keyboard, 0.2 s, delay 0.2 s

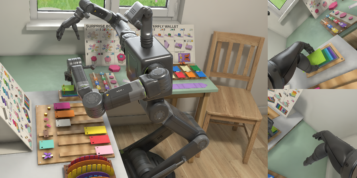R -309 806 1929, 0 100 0, -94 0 -33, 96, tips 15 -12 123, 21 106 124, 4 106 125, -13 107 122, -28 104 102. L -238 1001 1699, 0 100 1, 26 1 -97, 52, tips 15 -12 124, 24 -79 126, 6 -79 125, -10 -43 56, -22 -42 51. Base. Camera 1060, 5 50 86, 99 -10 0

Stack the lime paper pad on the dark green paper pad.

L> f12 w1 x15
